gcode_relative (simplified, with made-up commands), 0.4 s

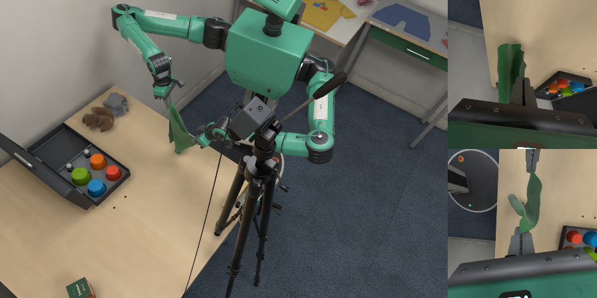R 436 -274 314, 3 20 -98, 99 11 5, 2. L 471 -127 202, -4 -59 -81, 100 -6 0, 2. Base. Camera 1292 260 1418, -56 -17 -81, -43 90 11

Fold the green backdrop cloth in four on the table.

T1 G91 G1 X-4.2 Y8.9 Z-16.8 A3.5 B1.1 C-4.8 S0.0
T2 G91 G1 X-4.5 Y22.7 Z17.4 A10.1 B-1.0 C-2.1 S0.0
